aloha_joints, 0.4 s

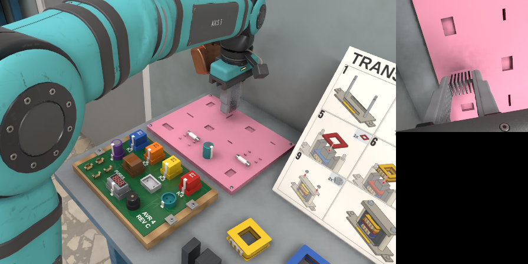R joints -16 6 99 0 75 -73, 690 186 49, 0 0 -100, -100 1 0, 27. Camera 116 -242 541, 57 52 -63, 70 -71 4
[-0.288, 0.110, 1.725, -0.002, 1.301, -1.269, 0.24]

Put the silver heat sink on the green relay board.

[-0.307, -0.044, 1.817, -0.002, 1.361, -1.738, 0.00]
